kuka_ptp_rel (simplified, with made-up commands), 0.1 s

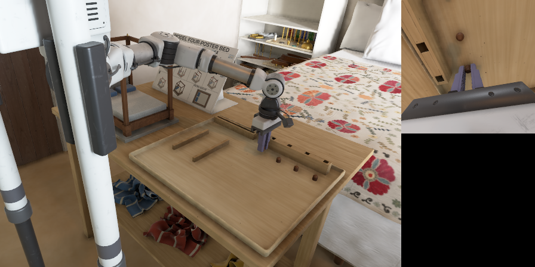R joints -13 88 103 90 93 77 28, 711 -291 35, 1 0 -100, -96 27 -1, 14. Torso joints 661. Base. Camera -175 -510 571, 77 40 -49, 49 -87 5

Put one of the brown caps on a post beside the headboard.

PTP_REL {A1 -2.49, A2 1.56, A3 -1.10, A4 1.92, A5 -1.29, A6 1.03, A7 0.85}
GRIP(7.1)
